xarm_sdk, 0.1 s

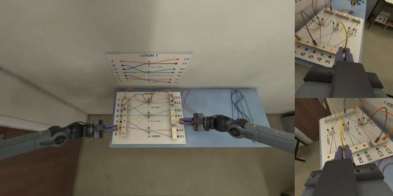R 353 -207 120, 15 85 -50, 99 -17 0, 11. L 314 190 119, 14 -85 -50, -99 -17 0, 11. Base. Head 0 69. Camera 216 0 862, 36 0 -93, 0 -100 0
right.set_servo_cartesian([353.0, -206.5, 120.0, 179.9, -59.9, 80.3])
right.set_gripper_position(95)
left.set_servo_cartesian([314.1, 190.1, 118.6, 179.7, -60.0, -80.1])
left.set_gripper_position(95)
base.move(0.0, 0.0, 0.0)
head.move(0.0, 68.7)

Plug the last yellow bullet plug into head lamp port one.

right.set_servo_cartesian([364.8, -196.3, 107.7, 179.9, -59.7, 80.2])
right.set_gripper_position(2)
left.set_servo_cartesian([291.7, 177.9, 106.7, 179.8, -59.9, -80.0])
left.set_gripper_position(3)
base.move(-0.1, -0.2, 0.0)
head.move(0.1, 68.8)
